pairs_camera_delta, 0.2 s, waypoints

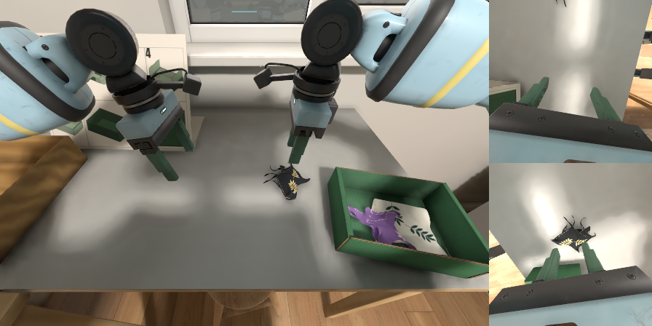R 105 -29 393, -5 70 71, 11 -70 70, 43. L -133 -9 381, 22 71 66, -14 70 -70, 80. Base. Head 0 46. Camera 1153, 0 -70 -72

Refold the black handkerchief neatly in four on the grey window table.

R: position x=+13 y=+5 z=+4 rotation rx=+0.0 ry=-2.9 rz=+0.0 | L: position x=+31 y=-4 z=+10 rotation rx=+0.3 ry=-2.8 rz=-1.5 grip=+2 | base forward=+0 left=+0 turn_left=+0.0
